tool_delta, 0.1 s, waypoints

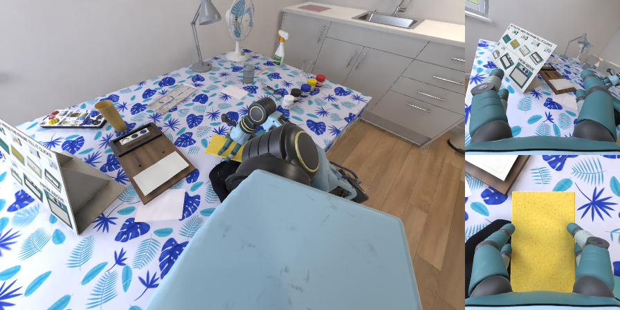R -16 479 420, -48 87 14, 28 0 96, 79, tips 19 -50 133, 19 46 134, -19 61 132, -19 -60 132. L -430 330 -88, -21 7 98, 92 -32 22, 112, tips 19 66 131, 19 -66 131, -19 -66 131, -19 66 131. Base. Head -67 52. Camera 566, 0 79 61, 100 0 0

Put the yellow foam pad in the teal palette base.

R415527465485499526500t500500500i500500500m500486504r500514503 L500500500500500500500 B500500501 E501500
